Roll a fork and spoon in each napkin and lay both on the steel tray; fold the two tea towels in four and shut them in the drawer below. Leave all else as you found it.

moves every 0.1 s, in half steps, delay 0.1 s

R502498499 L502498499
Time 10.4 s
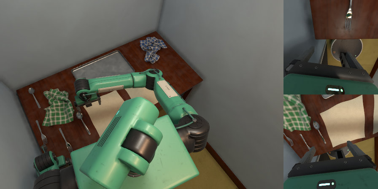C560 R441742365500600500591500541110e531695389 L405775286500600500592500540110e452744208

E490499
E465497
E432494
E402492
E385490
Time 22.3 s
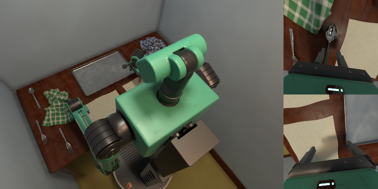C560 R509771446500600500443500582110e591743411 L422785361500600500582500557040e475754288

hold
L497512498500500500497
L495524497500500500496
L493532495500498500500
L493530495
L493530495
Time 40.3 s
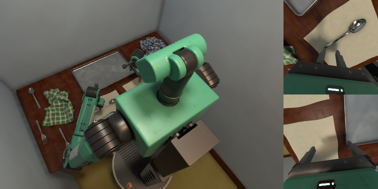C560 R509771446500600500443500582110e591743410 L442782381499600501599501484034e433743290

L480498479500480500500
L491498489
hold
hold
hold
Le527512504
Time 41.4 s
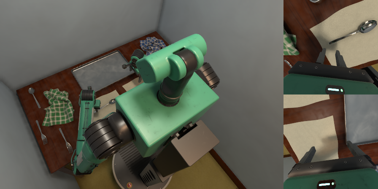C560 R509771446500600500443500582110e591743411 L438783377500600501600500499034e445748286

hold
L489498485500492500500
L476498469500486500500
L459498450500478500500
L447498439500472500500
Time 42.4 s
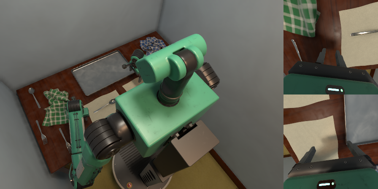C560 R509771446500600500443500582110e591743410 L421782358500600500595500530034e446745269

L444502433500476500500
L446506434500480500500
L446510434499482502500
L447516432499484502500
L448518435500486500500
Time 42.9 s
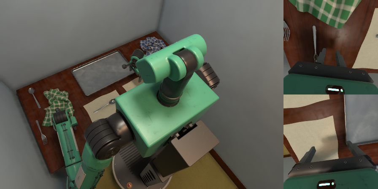C560 R509771446500600500443500582110e591743411 L406784340500600500587500549034e447742257

L457516446500488500500
L472512463500492500500
L486506481499496502500
hold
hold
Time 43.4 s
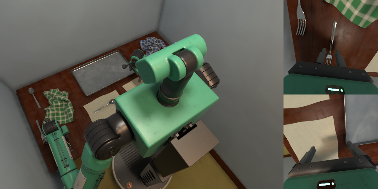C560 R508771446500600500443500582110e591743411 L396787329500600500582500557034e447739250

hold
hold
hold
L503496499
hold
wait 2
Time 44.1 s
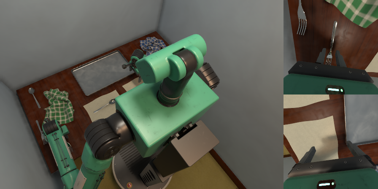C560 R508771446500600500443500582110e591743411 L396787329500600500582501557034e447739250

L501508503
L499518504500498500497
L499522504
L499522504
L500522507503498499500
L499520504
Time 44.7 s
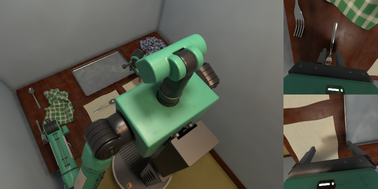C560 R508771446500600500443500582110e591743411 L396792330500600500581500558031e448740252

L501512503
hold
hold
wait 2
L500500500
L500502500
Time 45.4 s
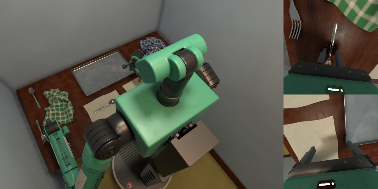C560 R508771446500600500443500582110e591743411 L396795331500600501581499559031e448740253

L501504498
L503504499
L503502499
L501498498
L503498499
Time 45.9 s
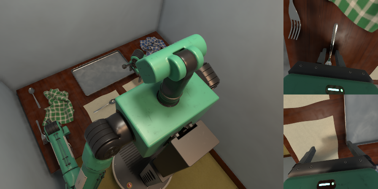C560 R508771446500600500443500582110e591743411 L395796330500600500581500559031e448740253

hold
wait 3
L501498498500500500489
hold
hold
hold
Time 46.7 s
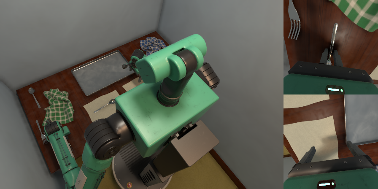C560 R508771446500600500443500582110e591743411 L396796331500600500581499559020e448740253

L502498501500500500490
hold
hold
L501498498500500500491
hold
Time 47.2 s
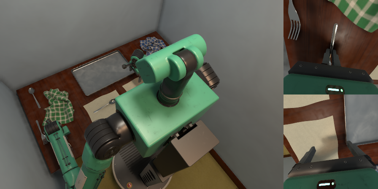C560 R508771446500600500443500582110e591743411 L396796331500600500581499559010e448740253

hold
hold
L513468506499506502500
L521442515499512502500
L529446522499518502500
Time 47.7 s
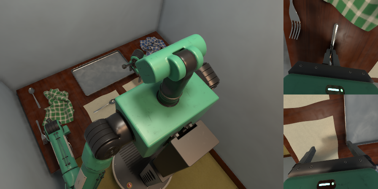C560 R508771446500600500443500582110e591743411 L397790332500600500583500555007e447740252

L535472527500520500500
L540486530500522500500
L542490534500522500500
L545492536500522500500
L550492540501524498500
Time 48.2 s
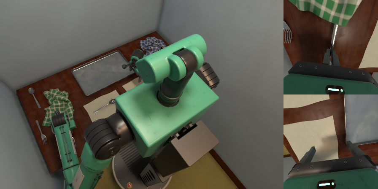C560 R508771446500600500443500582110e591743411 L407786341499600500592501538007e445740255

L554492542501524498500
L558492547500522500500
L562494550500522500500
L567496554500522500500
L572496557501524498500
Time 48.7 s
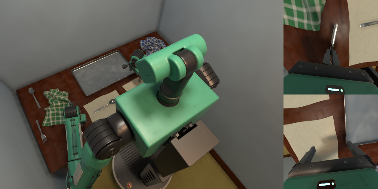C560 R508771446500600500443500582110e591743411 L421785352499600499598501520007e444743261

L576494559501524498500e516522555
L581496563500522500500
L579496565502520501500
L552498541502514501500
L520498514
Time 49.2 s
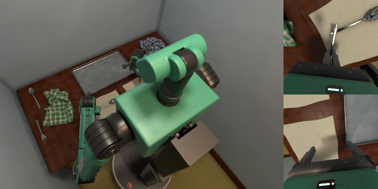C560 R509771446500600500443500582110e591743411 L440784368499600500600501500007e448748276

hold
hold
hold
hold
L498500499
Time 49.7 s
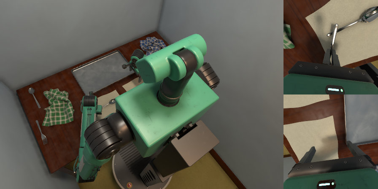C560 R509771446500600500443500582110e591743411 L441784368499600500600501499007e448748277

hold
hold
hold
L509498504500506500500
L516498511500514500500
L522498520500524500500
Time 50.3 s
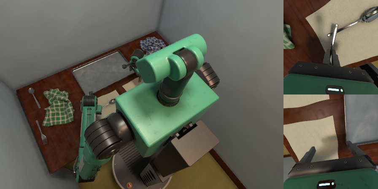C560 R509771446500600500443500582110e591743411 L441785369499600500600501498007e448748278

L526498525500528500500
L530500528501532498500
L530500528501532498500
L529500525500532500500
L529500525500532500500
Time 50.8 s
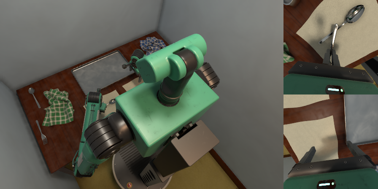C560 R509771446500600500443500582110e591743411 L448785376500600500596500470007e444748286

L527500524500534500500
L525502524501534498500
L523502523501532498500
L522502520500532500500
L522504520500532500500
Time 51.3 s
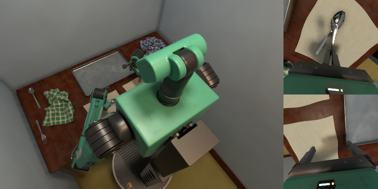C560 R509771446500600500443500582110e591743411 L454786382500600500584500446007e441747291

L521508522500532500500
L520512521501532498500
L517518517501532498500
L513516514500526500500
L509512508502518501500
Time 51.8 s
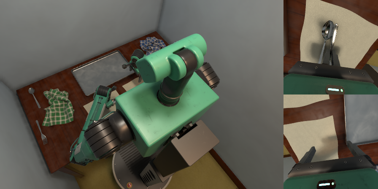C560 R509771446500600500443500582110e591743411 L459789388501600500563499422007e438746299

L505504503
L503500499
L501498498500500500500
hold
hold
L500506500
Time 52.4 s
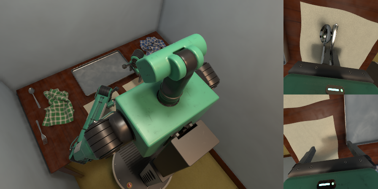C560 R509771446500600500443500582110e591743411 L460791389500600500558500419007e438746300

L500512500
L500516500
L497514501499500502500
L498508499
L500502500
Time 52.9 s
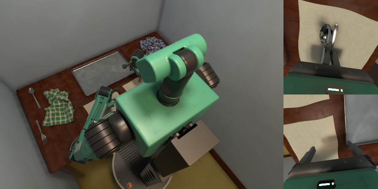C560 R509771446500600500443500582110e591743411 L460794390500600499558500419007e438746300

hold
hold
hold
L501500498
L501502498
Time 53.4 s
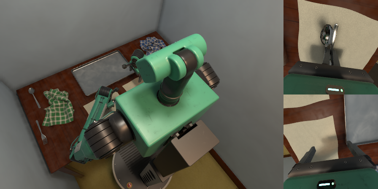C560 R509771446500600500443500582110e591743411 L460794390500600499558500419007e438746300

L501502498
L501504498
L499504497
L499504497
L499502497
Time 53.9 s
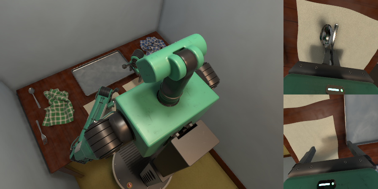C560 R509771446500600500443500582110e591743411 L460795390500600500558500419007e438746300

L501504498
L501504498
L501504498
L501498498
hold
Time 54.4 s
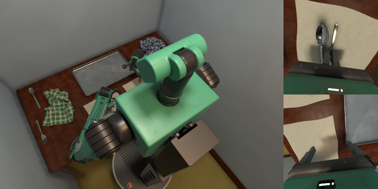C560 R509771446500600500443500582110e591743411 L460796390500600499558500419007e439746300

hold
hold
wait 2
L498498499500500500510
hold
L501498498500500500504
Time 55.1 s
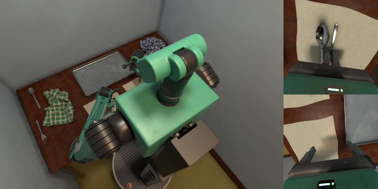C560 R509771446500600500443500582110e591743411 L460796390500600499558500419010e439746300

L501496498
hold
hold
L501498498
hold
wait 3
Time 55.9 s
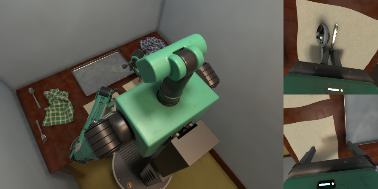C560 R509771446500600500443500582110e591743411 L460796390500600499558499419014e438746300

R493500493500500500495 L501480498
R483504486500500500483 L499464497
R470508477 L497458498503502499500
R460512470501500498485 L491466496503502499505
R450516463 L472474498
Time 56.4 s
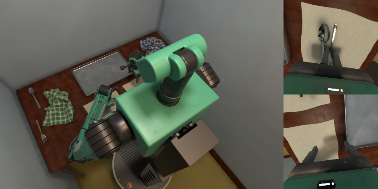C560 R503773442500600500443500582078e586744409 L459788390500600501558500418015e436745300

R446518463500500500486 L452484499500500500507
R442520460 L437490500
R441522459500500500488 L430494500500502500503
R441524459 L431496501
R444526461502500501491 L438500501500502500500
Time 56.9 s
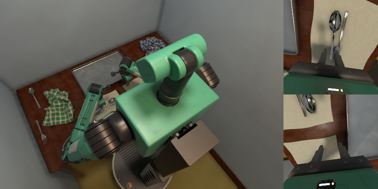C560 R488779432501600500443501582052e574746405 L443786390500600501557500418025e428741298

R446528463 L444504503
R449528465499500502491e454504475 L449508504499500502504
R447532464 L451512505
R451532466500500500496 L455514505500500500500
R460526473 L464514507
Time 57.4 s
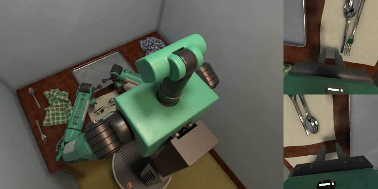C560 R474787423501600500443501582029e563747400 L429788391500600500557500418029e423738298

R474518482 L475510505
R488508492 L490504500
hold
R503498499
hold
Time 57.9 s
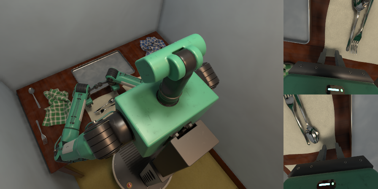C560 R470790420500600500443500582029e560746398 L426790392500600500557500418029e422737299

hold
hold
R504498501
L504498501
hold
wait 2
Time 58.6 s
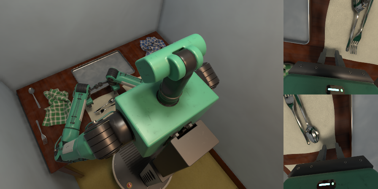C560 R470790421500600500443500582029e560746398 L426790392500600500557500418029e422738299

R501504498 L501504498
R501512496 L499510497
R501514496 L498514496
R501514496 L497514498
R499514497 L498514499
R501514496 L500514500
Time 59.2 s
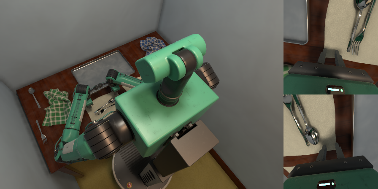C560 R470793420500600500443500582029e560747398 L425793391500600500557500418029e423738298

R501508498 L501508498
hold
hold
hold
hold
R501502498 L500502500
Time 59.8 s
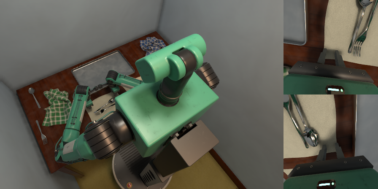C560 R469795420500600500443500582029e560747397 L425795391500600500557500418029e423738298

R501504498 L500504500
R503506499 L503504499
R503504499 L503504499
R503506499
R503506499
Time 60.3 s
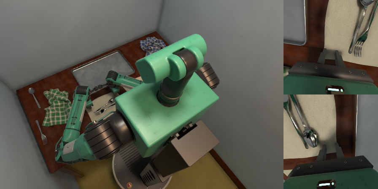C560 R469796420500600500443500582029e560747397 L425796391500600500557500418029e423738298

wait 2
R503504499
R504504498500500500495 L504504498500500500497
hold
R505504496500500500490 L505504496500500500495
R505504496500500500497 L506504495
R506504495500500500490 L506504495500500500496
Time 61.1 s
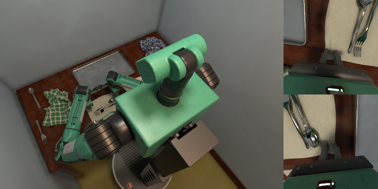C560 R469796419500600500443500582019e560747397 L425796391500600500557500418022e423738298

R506504495500500500496 L505504493
R508504496 L505504493500500500497
R507504497500500500503 L505504493
R506504495500500500491 L505504493498500499496
R506504495500500500495
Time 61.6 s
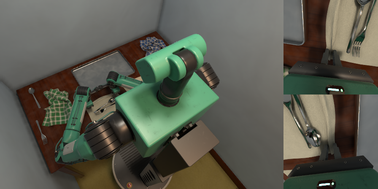C560 R470796419500600500443499582015e561747397 L426796390500600501557501418015e423738297

R505506496498500499497 L505504496500500500497
R505506496 L506504495
R508504496 L506504492500500500497
hold
R506504495 L505504493
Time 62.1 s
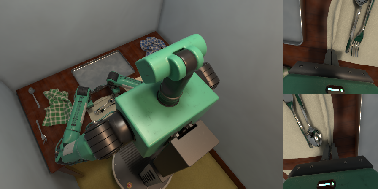C560 R471796418500600500443500582007e561748396 L426796390500600501557501418002e423738296

R506504495 L505506493
L505504493
hold
R504506498
hold
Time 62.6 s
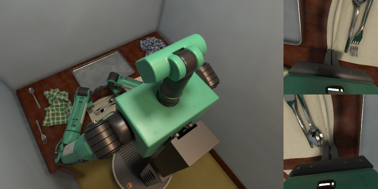C560 R471796417500600500443500582007e562748396 L427796389500600501557501418002e424738296

L502506497
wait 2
R504500498 L503500495
R504496498 L503496495498498499500
R504488498 L503488495
R504480498 L505480493498500499500
R504478498 L506478492
R505480496 L508480491
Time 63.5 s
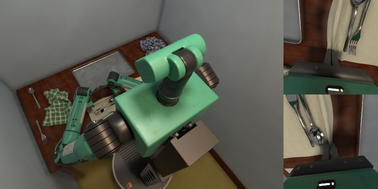C560 R471794417500600500443500582007e562748396 L427794388500600500557500418002e423738295

R506482495 L510482490
R508484491 L511484488
R511486488 L512486486
R512490486 L511488484
R511492484 L512490482
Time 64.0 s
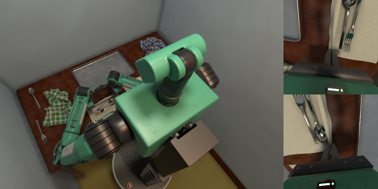C560 R473789415500600500443500582007e564748395 L430789385500600500557500418002e422738292

R511494484 L512494482
R513496485 L514496483
R513496485 L514498483
R512498486 L512498486
R510498490 L508498488
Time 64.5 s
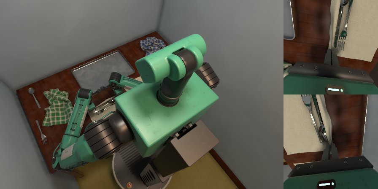C560 R475788411500600500443500582007e566749394 L432788381500600500557499418002e423738289

R506500495
hold
hold
L503498499
hold
